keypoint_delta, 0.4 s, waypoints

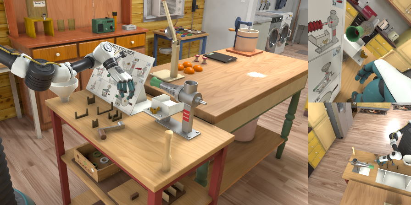R -106 514 1132, 9 99 -10, 78 -13 -61, 26, tips 15 27 124, 23 67 126, 6 67 125, -10 40 66, -21 39 60. Base. Camera 620, 2 43 90, 100 -4 0

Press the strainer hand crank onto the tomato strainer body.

R517541400450491503418501486t500500500i500500500m500499500r500500500l500500500 B500500500
